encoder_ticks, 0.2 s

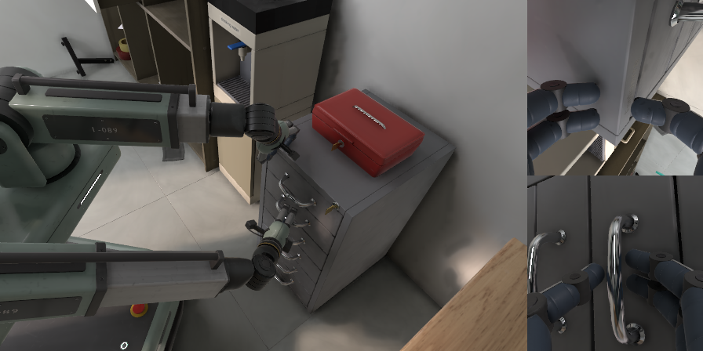R joints -28 61 202 88 -47 -98, 576 308 35, 18 92 -35, 29 29 91, 17, tips 0 -18 145, 12 17 147, -12 17 147. L joints 13 86 36 -35 -70 45, 531 418 195, 16 59 -79, -58 -59 -56, 22, tips 0 20 129, 12 -19 130, -12 -19 131. Torso joints 330. Camera 559 -245 810, -7 66 -74, 99 15 5
1732,2745,202,3050,1518,937,17,0,-18,145,12,17,147,-12,17,147,2198,3026,36,1649,1253,2564,22,0,20,129,12,-19,130,-12,-19,131,330

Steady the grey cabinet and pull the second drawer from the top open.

1732,2745,202,3050,1518,937,8,0,-13,145,12,12,147,-12,12,147,2199,3022,39,1649,1252,2563,23,0,20,129,12,-19,133,-12,-19,130,330
